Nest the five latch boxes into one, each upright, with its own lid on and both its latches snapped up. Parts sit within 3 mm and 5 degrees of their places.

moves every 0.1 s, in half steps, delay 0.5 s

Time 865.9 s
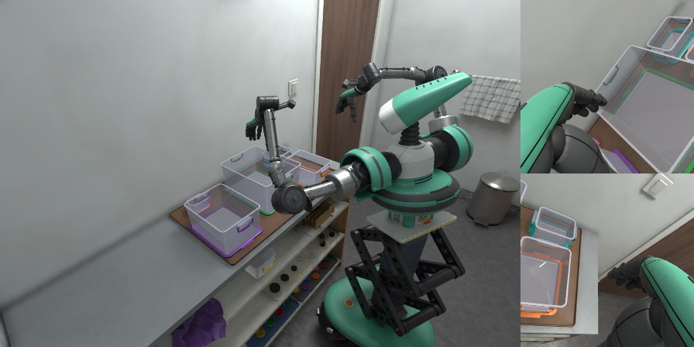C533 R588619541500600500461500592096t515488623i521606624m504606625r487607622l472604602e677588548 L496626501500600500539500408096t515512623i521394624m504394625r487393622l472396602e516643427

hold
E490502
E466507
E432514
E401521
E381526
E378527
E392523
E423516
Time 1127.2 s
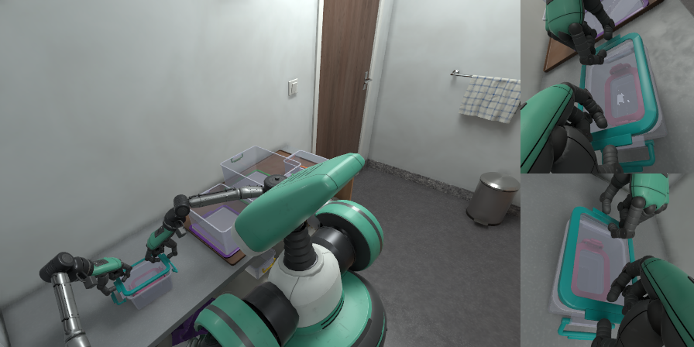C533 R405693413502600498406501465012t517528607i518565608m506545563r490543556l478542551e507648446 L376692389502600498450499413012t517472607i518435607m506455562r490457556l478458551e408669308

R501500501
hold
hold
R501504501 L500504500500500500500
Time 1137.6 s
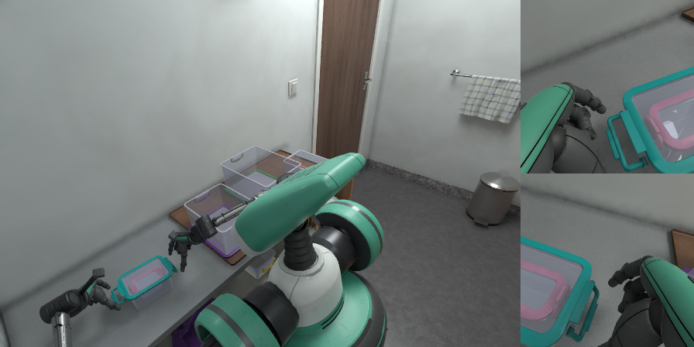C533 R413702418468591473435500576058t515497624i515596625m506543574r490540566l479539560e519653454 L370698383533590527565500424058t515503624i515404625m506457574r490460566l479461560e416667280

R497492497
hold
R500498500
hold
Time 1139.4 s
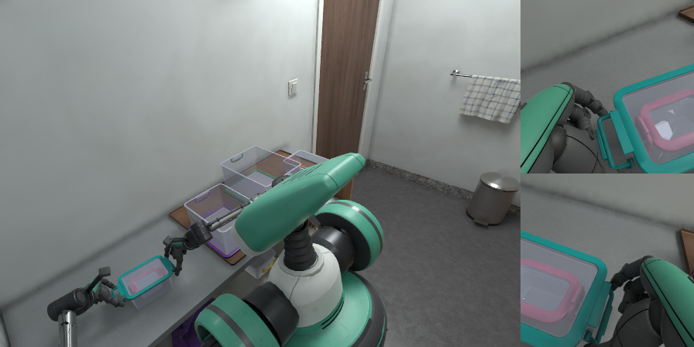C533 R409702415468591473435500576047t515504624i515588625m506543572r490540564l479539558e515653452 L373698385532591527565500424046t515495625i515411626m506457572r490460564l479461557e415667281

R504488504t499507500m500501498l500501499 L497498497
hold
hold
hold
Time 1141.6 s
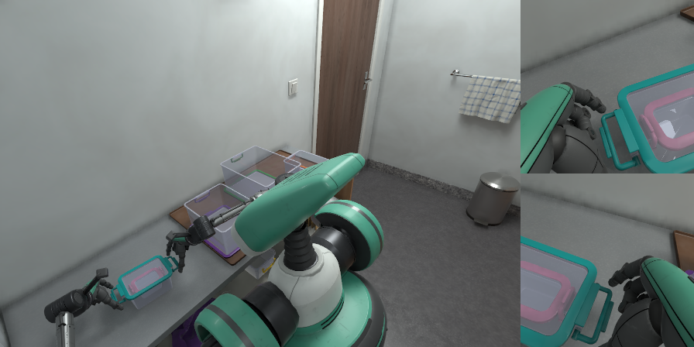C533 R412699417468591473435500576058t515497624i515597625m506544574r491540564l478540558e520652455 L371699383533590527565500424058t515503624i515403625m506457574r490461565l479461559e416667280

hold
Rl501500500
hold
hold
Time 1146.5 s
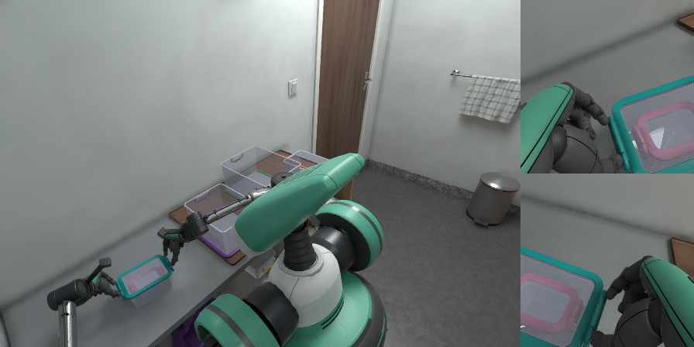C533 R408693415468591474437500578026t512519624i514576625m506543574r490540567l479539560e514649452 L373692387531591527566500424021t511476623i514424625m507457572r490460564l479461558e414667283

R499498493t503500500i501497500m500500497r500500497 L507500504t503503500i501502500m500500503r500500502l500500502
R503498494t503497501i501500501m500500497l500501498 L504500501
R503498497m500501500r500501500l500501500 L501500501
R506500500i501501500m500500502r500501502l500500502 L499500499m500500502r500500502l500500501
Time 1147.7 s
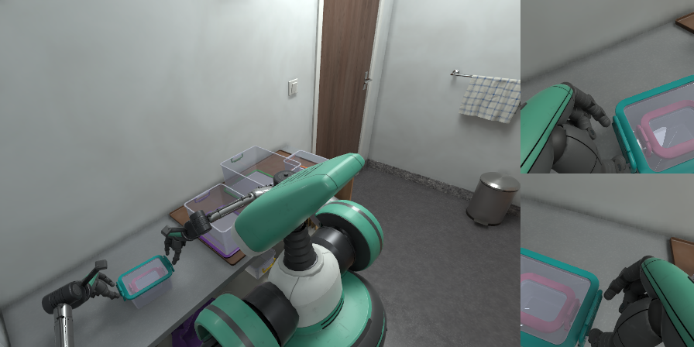C533 R411692416468591473436500577024t515520624i515575625m506544571r490541564l479539557e517648454 L372691385532591527564500423024t515480624i515426625m507457573r490460564l479460558e414667283

hold
hold
hold
R501488499 L501488501
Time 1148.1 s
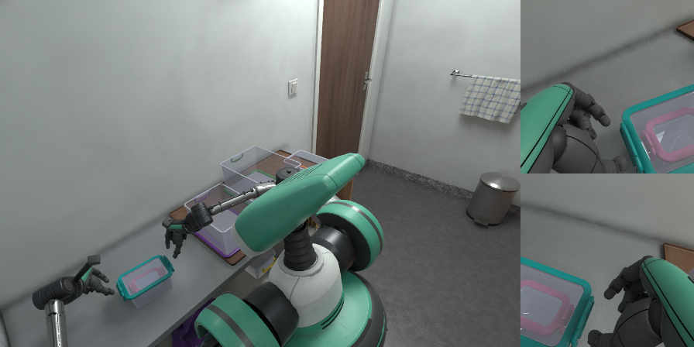C533 R412685417468591473436500577026t515519624i515576625m506544574r490541566l479539559e518645454 L371685384532591527564500423025t515481624i515425625m507457574r490460566l478460559e414665283

R501474499 L501474501
R500454500e499474499 L500454500
R500440500e497470497 L500440500
R500432500e500468497 L500432500
R501436499e499470496 L500434500
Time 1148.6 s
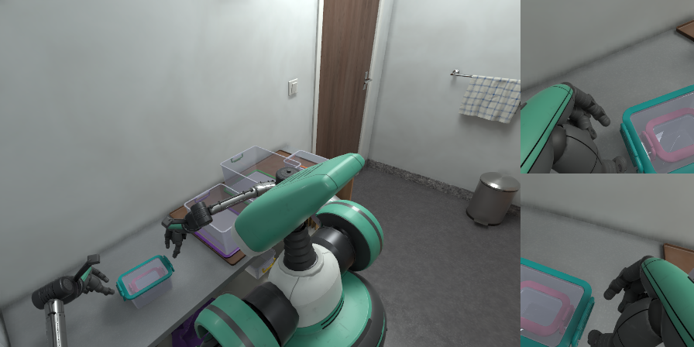C533 R412685417468591473436500577026t515519624i515575625m506544574r490541566l479539559e518645454 L371684385532591527564500423025t515481624i515425625m507457574r490460566l478460559e413665283

R501448499 L500448500
R500466500 L500466500
R500484500 L500484500
R500494500
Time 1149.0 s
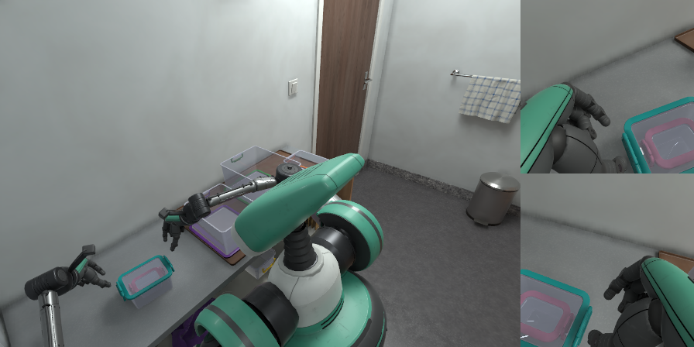C533 R411673417468591473436500577026t515519624i515575625m506544574r490541566l479539559e518639454 L371673385532591527564500423025t515481624i515425625m507457574r490460566l478460559e412663286

hold
hold
B500498500
B500494500
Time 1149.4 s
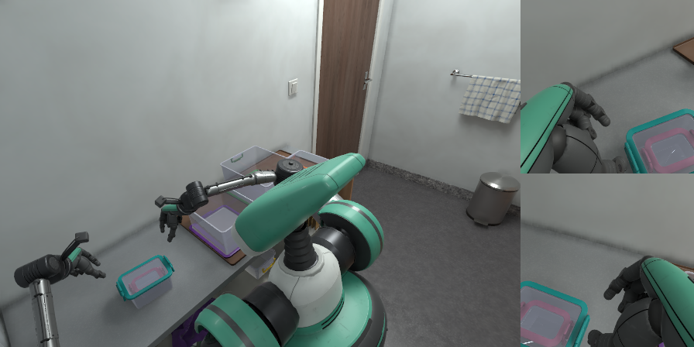C533 R412666417468591473436500577026t515519624i515575625m506544574r490541566l479539559e518636453 L371665384532591527564500423025t515481624i515425625m507457574r490460566l478460559e410661289

B501487500
B501480500
L504496504 B501473500
B501467500
B502460501
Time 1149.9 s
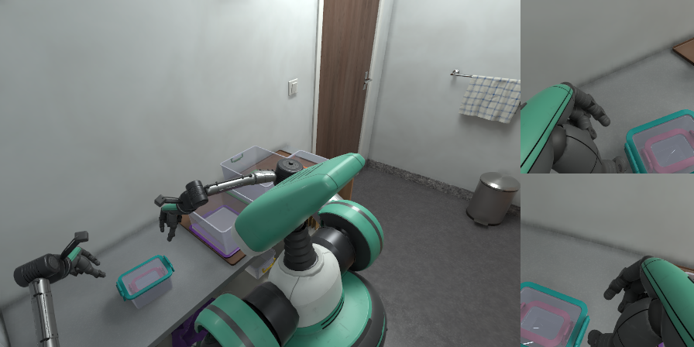C533 R412665417468591473436500577026t515519624i515575625m506544574r490541566l479539559e518636454 L371665385532591527564500423025t515481624i515425625m507457574r490460566l478460559e411661290

B502454501
B503449500
B503445500
B503440500
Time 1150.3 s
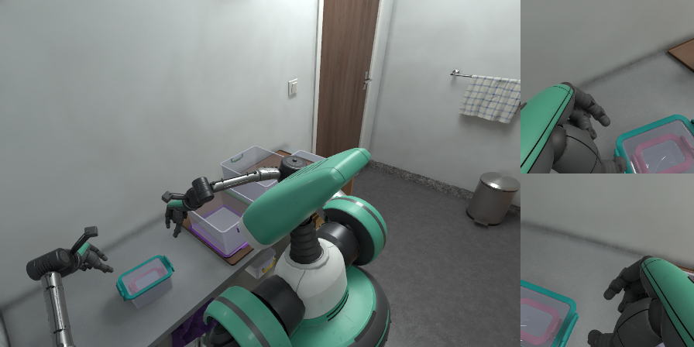C533 R418666424468591473436500577026t515519624i515575625m506544574r490541566l479539559e525636462 L377665392532591527564500423025t515481624i515425625m507457574r490460566l478460559e418661298

B503436501
B503433501
B503430501
B503428500
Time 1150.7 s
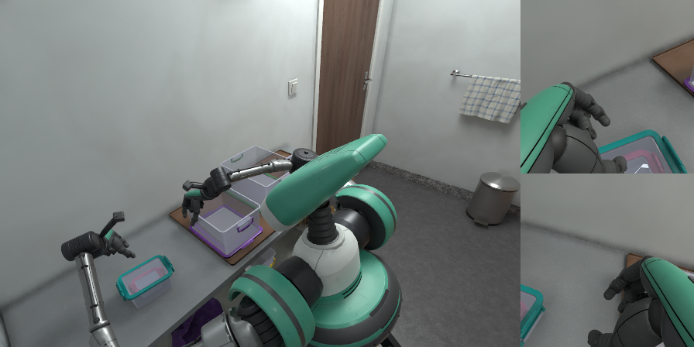C533 R431665439468591473436500577026t515519624i515575625m506544574r490541566l479539559e539636478 L390665406532591527564500423025t515481624i515425625m507457574r490460566l478460559e432661313

B503426500
B503426500
B504426501
B504426501
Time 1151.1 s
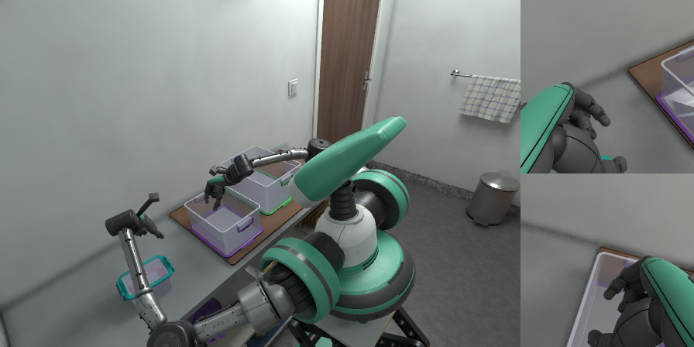C533 R449665459468591473436500576026t515519624i515575625m506544574r490541566l479539559e558636499 L409665427532591527564500424025t515481624i515425625m507457574r490460566l478460559e451661334

B503427500
B503429500
B503432500
B503435501
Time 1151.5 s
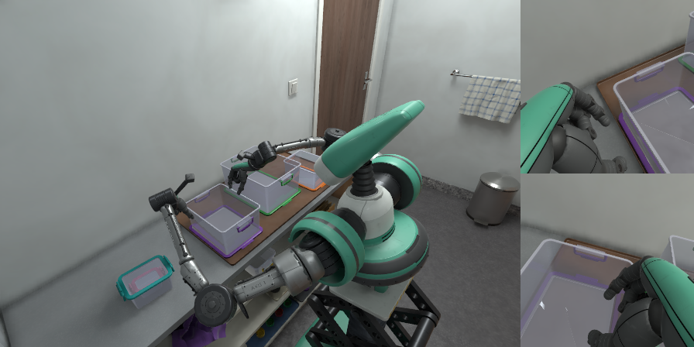C533 R471665483468591473436500576026t515519624i515575625m506544574r490541566l479539559e579636522 L430665450532591527564500424025t515481624i515425625m507457574r490460566l478460559e472661358

B503439501
B503443501
B502448500
B502453500
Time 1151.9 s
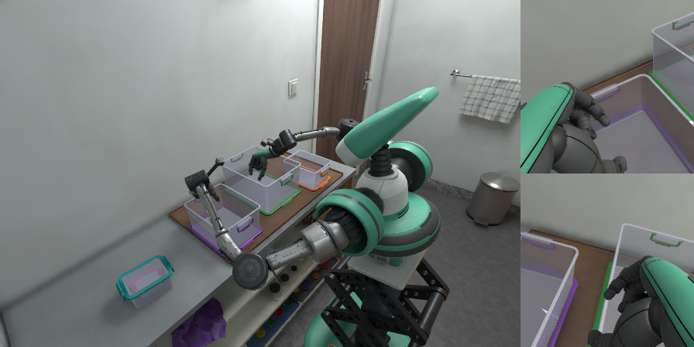C533 R491665506468591473435500576026t515519624i515575625m506544574r490541566l479539559e599636545 L450665473532591527565500424025t515481624i515425625m507457574r490460566l478460559e492661380

B502459500
B502465500
R497500497 B501472500
B501478500
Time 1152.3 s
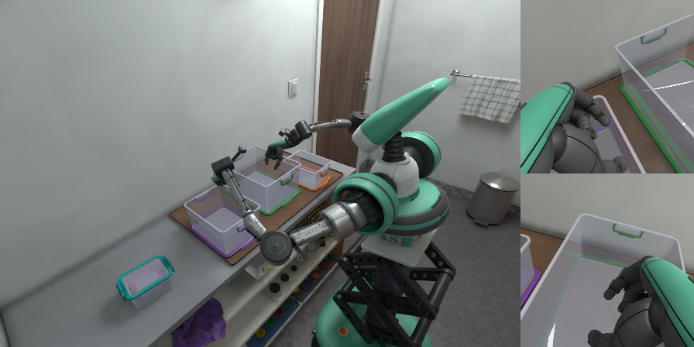C533 R508665525468591473435500576026t515519624i515575625m506544574r490541566l479539559e615636563 L467665492532591527565500424025t515481624i515425625m507457574r490460566l478460559e509661398

B501485500
B500492500
hold
hold
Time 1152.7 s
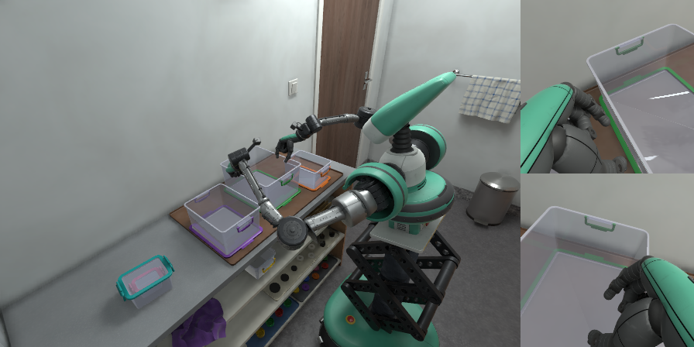C533 R519665538468591473435500576026t515519624i515575625m506544574r490541566l479539559e625636575 L478665505532591527565500424025t515481624i515425625m507457574r490460566l478460559e519661410

hold
hold
hold
hold
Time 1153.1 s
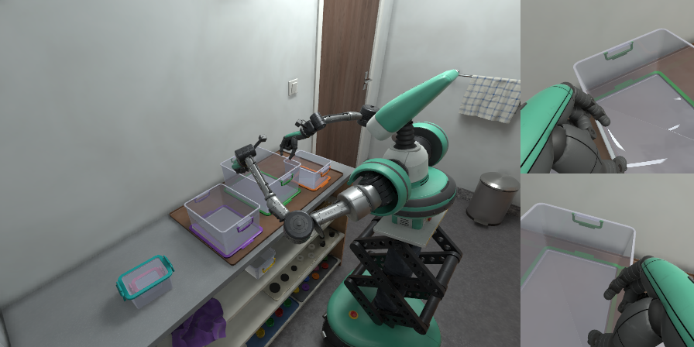C533 R523665542468591473435500576026t515519624i515575625m506544574r490541566l479539559e628636578 L482665509532591527565500424025t515481624i515425625m507457574r490460566l478460559e522661413

hold
hold
R504496507501496499500t500503500i500497500 L513496504499496501500t500497500i500502500
R507494516504492499500t501511498i501490498m500500498r500500499l500500499 L528492509496492501500t501488498i502510498m500500498r500500498l501500499
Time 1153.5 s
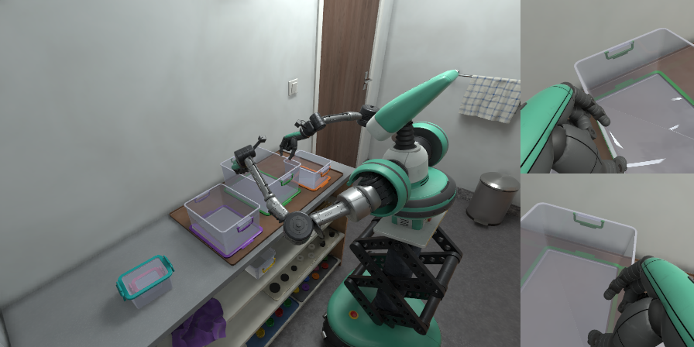C533 R522665541468591473435500576026t515519624i515575625m506544574r490541566l479539559e628636578 L482665508532591527565500424025t515481624i515425625m507457574r490460566l478460559e522661413

R514490529506488497500t500504500i500496500m500500499r499500500l501500500 L551484518491484503500t500496500i500503500m499500500r499500500l501500500
R519490540509482497500t500498500i500502500m499500500r500500501 L570480524489478505500t500502500i500499500
R525490551510476496500m500500501l500500501 L590478530486472505500i499495501r500500501
R529492561511472495500 L601478536484468507500
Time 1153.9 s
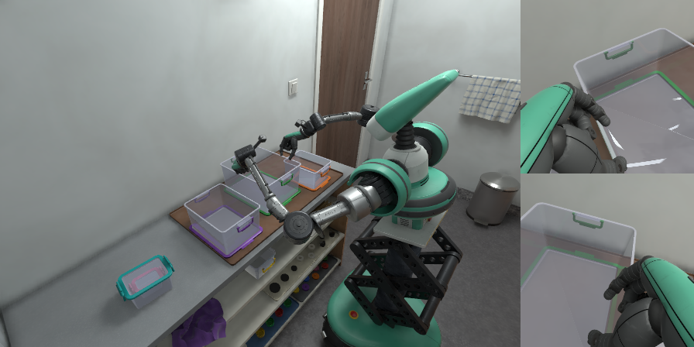C533 R522665541468591473435500576026t515519624i515575625m506544574r490541566l479539559e628636578 L482665508532591527565500424025t515481624i515425625m507457574r490460566l478460559e522661413

R530494566513470493500 L607482539483466505500
R528496567516470493500e541500516 L607488539483466505500
R528498567516468493500e539498515 L607492539483466505500e483478597
R530500566514468495500 L608496537481466507500e485452600
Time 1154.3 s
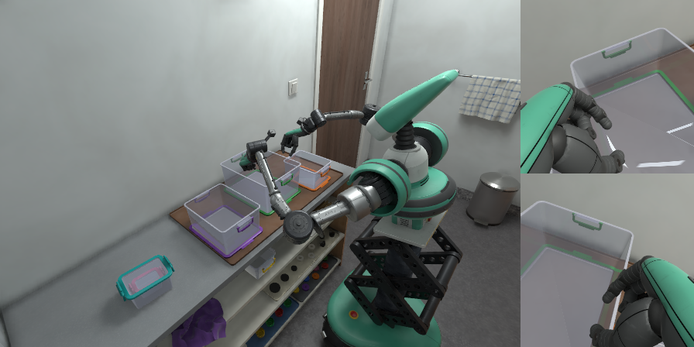C533 R525664548473593475427497568020t515522624i515571625m506543574r490541566l479539559e634636582 L493662512525593525575498433020t515477624i515428625m506457574r490460566l479460559e521659414

R530502563513470493500 L605498537481468507500e493428599
R529506561513472493500 L601498536483468505500e501394588
R529516561514470495500 L594508534484470504500e516376579
R530528560514470495500 L587522530486470505500e531382578
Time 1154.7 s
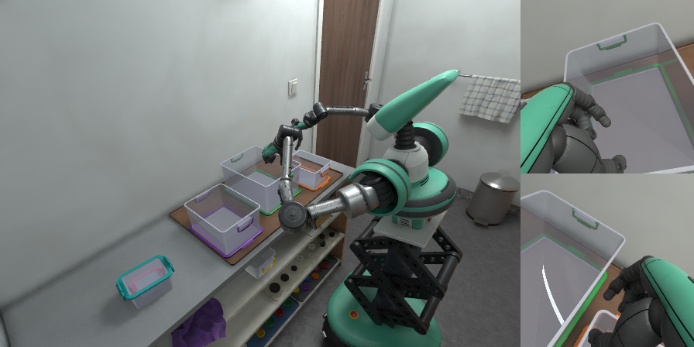C533 R532663562483596480414495551024t515520624i515574625m506543574r490541566l478539560e643637585 L515659520515597520589495455023t515480624i515427625m506457574r490460566l479460559e517657431

R530538563514470495500 L579540527487472504500e537412576
R529550561514470495500 L568560521490476504500e538436569
R524556554513474493500 L551574518491482503500e536458557
R520546544511478495500 L538570513496488501500e533466546
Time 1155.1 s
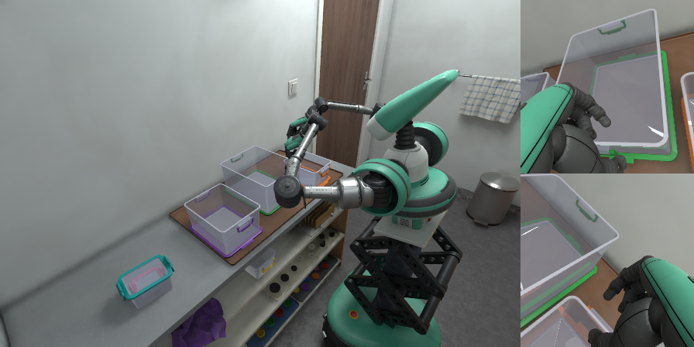C533 R538664576491599486405496530024t515520624i515574625m506543574r490541566l478539560e649639587 L537659527506599511597496478023t515480624i515427625m506457574r490460566l479460559e518637450

R515536530507484496500 L525558509497492500500e523476530
R510520521504490499500 L515538505497496500500e519478520
R505510511 L508520500e511490512
R503504503503498500500 Le506492503
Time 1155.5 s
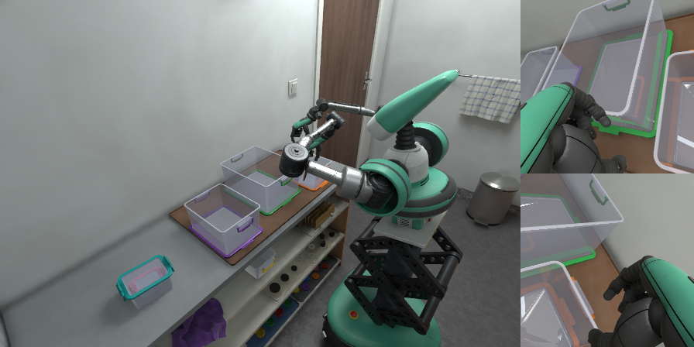C533 R544673589497600495400497508024t515520624i515574625m506543574r490541566l478539560e653643588 L552669532500600503600500497023t515480624i515427625m506457574r490460566l479460559e526622465

hold
hold
L500500500500498500500
hold
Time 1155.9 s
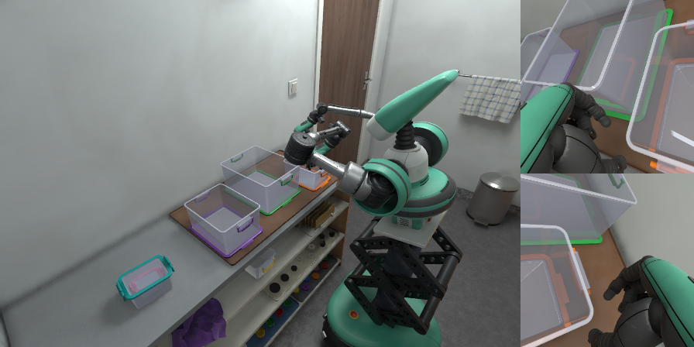C533 R547680596500600499400500498024t515520624i515574625m506543574r490541566l478539560e654645589 L557680534500600500600500502023t515480624i515427625m506457574r490460566l479460559e530617470

hold
R496506499 L500506503
R493514498 L499514504501500499500e504494501
R492526500499498499500 L499526504e510486504
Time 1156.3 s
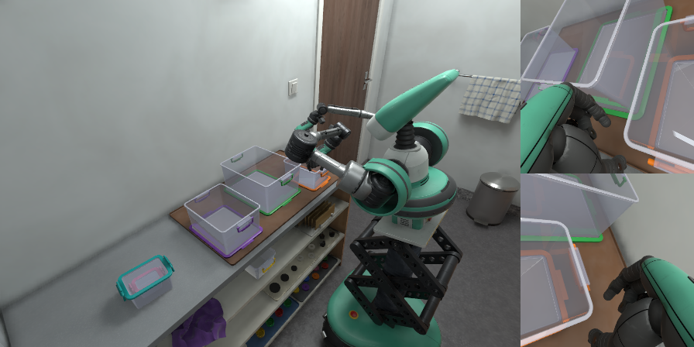C533 R547680596500600500400500497024t515520624i515574625m506543574r490541566l478539560e654645588 L557680534500600500600500502023t515480624i515427625m506457574r490460566l479460559e530617470

R494534500 L500534503
R496534496 L500532506
R500530492 L500526506
R500516486 L500514511500498500500
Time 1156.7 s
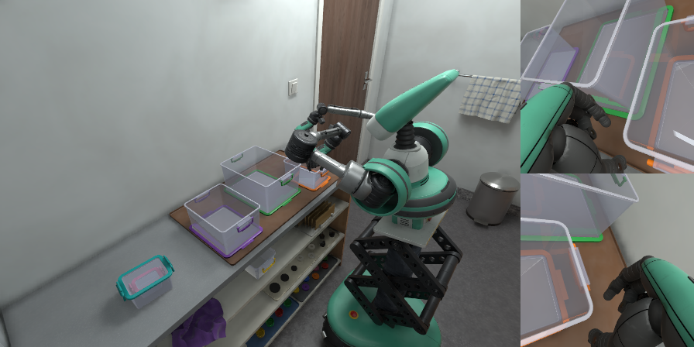C533 R547681596500600500400500497024t515520624i515574625m506543574r490541566l478539560e654646588 L557681534500600500600500503023t515480624i515427625m506457574r490460566l479460559e531617470

R502508484 L500506517
R502502484 L501500516
R502500487 L500498511
hold
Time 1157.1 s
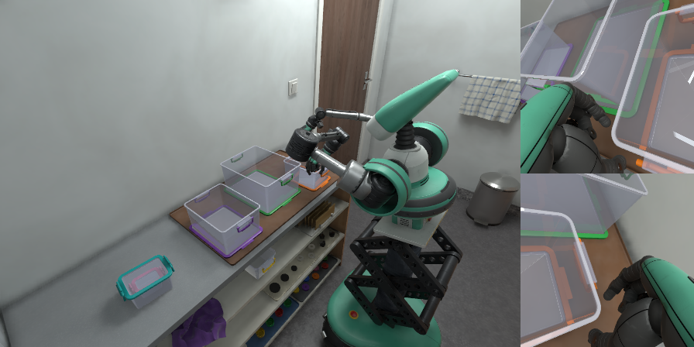C533 R546688595500600500400500496024t515520624i515574625m506543574r490541566l478539560e653649588 L557688536500600500600500503023t515480624i515427625m506457574r490460566l479460559e531618472

hold
R500498497t501503500
Rt501508499i501493499m500500499r500500498l501500499 Lt503498500
Rt502515498i502487498m500500497r500500497l501500497 Lt503499500i500502500
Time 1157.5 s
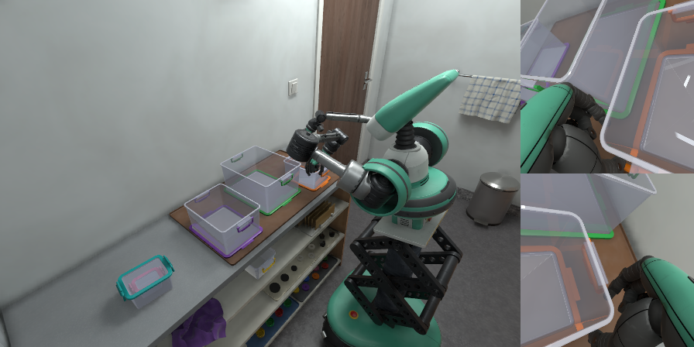C533 R546690593500600500400500496024t515520624i515574625m506543574r490541566l478539560e654649588 L557689538501600500600500504024t514480624i515427625m506457574r490460566l479460559e532619475

Rt502519496i502480496 Lt502500500i500504500
Rt502518496m500500497r500500497l501500497
Rt503517496i502481496m500500497r500500497l501500497 Lt503495500i500502500
Rt503514496m500500497 Lt504486498i501508498m501499498r500500498l500500499
Rt504514496i503484496m500500497r500500497l500500498 Lt505479496i502515496m501500497r500500497l500500497
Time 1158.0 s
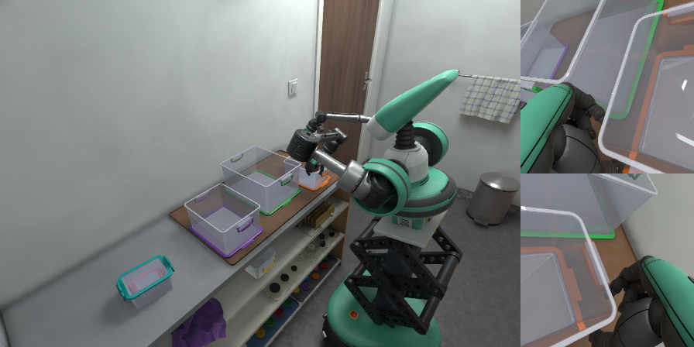C533 R546690592500600500400500497021t514523624i515574625m506544573r490541565l479539559e654649588 L557689539500600500600500503024t513481624i515427625m506457574r490460566l479460559e533619475

Rt504514496m500500497r499500497l500500498 L499498504t506478495i503518495m500500497
R499498499t504511498i502487497m500500497l500500498 L498498507t506480496i503518496m500500497r500500497
R499498504t504508499i501490498m500500497r500501497l500501498 L497496514m500500497r500500497l501499498
R497500511t504505499i501493498m500500497r500501498 L494496523m500500497l501499498
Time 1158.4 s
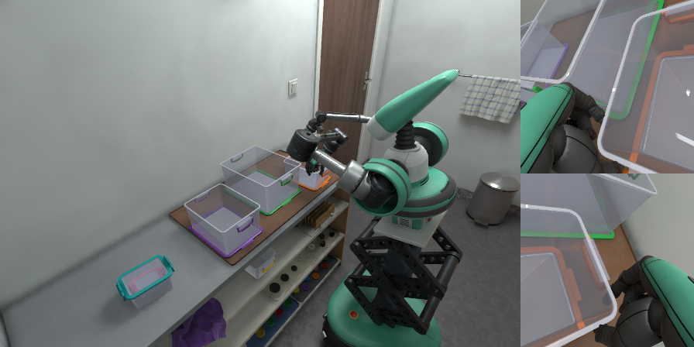C533 R546690592500600500400500497008t513532623i515565624m507543569r491540561l480539555e654649588 L557689539501600500600499503024t511481624i515428625m506457574r490460566l479460559e532619475

R495500518500500500500t504502500i501495499m500501498l500501499 L494496531501502501500m500500497r500500497l500499498
R495500527t505500500i501497499r499501499l500501499 L492498538
R495498532t505499501i501498500m500501501r500501500l500501500 L491498545501502499500i501512497m500500497r500500497l500500498
R494498534499500501500t504499500i500499500m500500503r500501501l500500501 L491498545501502499500
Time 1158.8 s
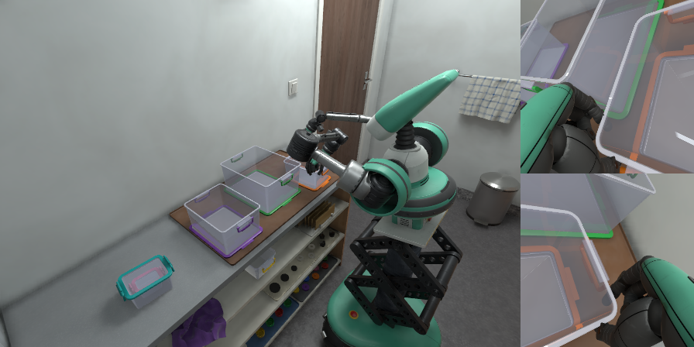C533 R546690594500600500400500497007t513532623i515566624m507543565r490540558l479539553e654649588 L557690539501600500600500504014t512474623i516434624m506457570r490460562l479460556e533619475

R494496531499502501500m500500504r500500503l500500503 L491496542m500500497r500499498l500499498e518498522
R495494524t503500500i501499500m500499504r500499503l501499503 L492492535501502501500e517494517
R497490517t503501500i501497500r500499503l501499503 L495486527e510498510
R497482506t503504499i502491498r500500501l501500501 L497480517t506486497m500499499r499499499l500500499e507498507
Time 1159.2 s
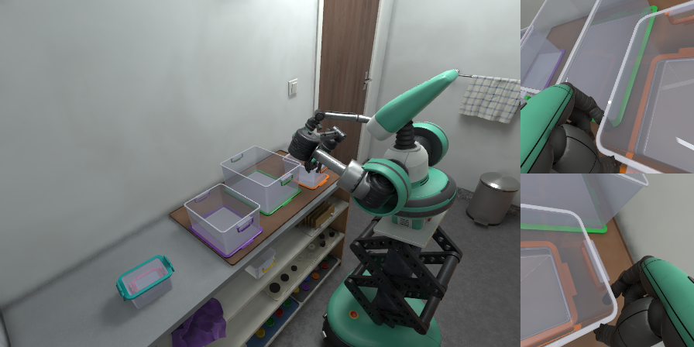C533 R545690601500600500400500498011t513530623i515568625m507544563r490542557l478541551e651650588 L555690546500600500600500503014t512474623i516435624m506457566r490460559l479459554e535620478

R497470500t503509498i502486497m500501499r500501499l500501499 L496470510
R499452496t503510498m500500497r500501497l500501498 L497454506
R500442492t503512497i503485496 L500442503m500499500r500498499
R500424492i502487497m500500497r500501497l500501498 L499424504
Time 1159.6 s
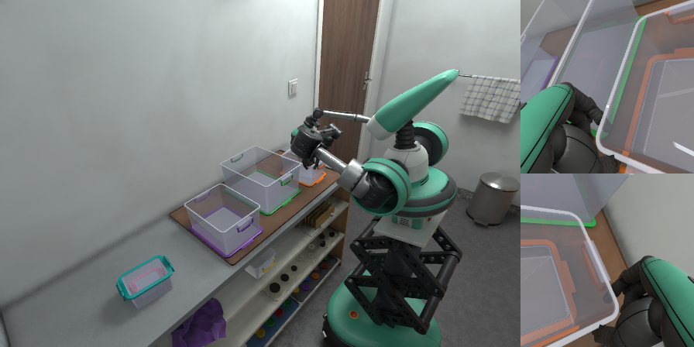C533 R544689607500600499400500499013t514529624i514570625m507544568r490541560l479540555e649649587 L554689553500600500600500501012t512473623i515435624m506457564r491459557l478458552e537620482

R500414492t503509498i502488498l500501498e489458497 L499412504e512464486
R500402492t503508498i502490498m500501498e486452494 L499402504e516458485
R499394490t503507499i502491498r499501499e479450490 L499394504e520456486
R499390490t502504499i501493498m500501499l500500499 L499390504e530444485
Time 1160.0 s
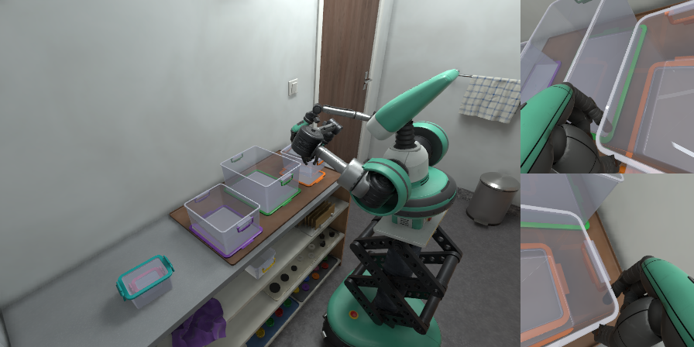C533 R544681608500600500400500499010t514530623i515567625m507544566r490542559l479541553e647646587 L554680554500600500600500501013t512473623i515435624m506456563r490458556l478459551e538617481

R499392490t502502500i501495499 L499392504e533446485
R500404492t503501500i501496500m500500501r500499501l501499501 L500404503t507485497e533454488
R500420492t503503499i501493499m500500502 L500420503e534460489
R500442492t503504499i502492499m500500501 L499442504e528468492
